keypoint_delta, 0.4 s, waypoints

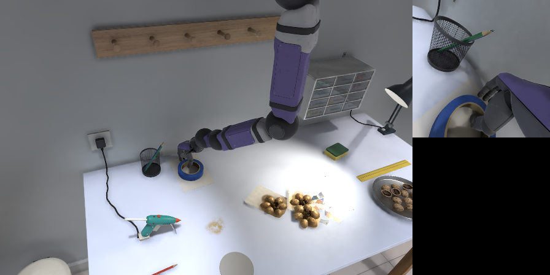R -60 881 923, 0 100 0, -59 0 80, 40, tips 15 20 122, 21 75 123, 4 75 123, -12 76 120, -28 78 107. Base. Camera 904, 2 63 78, 100 -4 0

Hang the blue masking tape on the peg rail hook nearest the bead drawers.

R500500500492499511507499491t500507500i500493500m500493500r500491500l500494501 B500500500
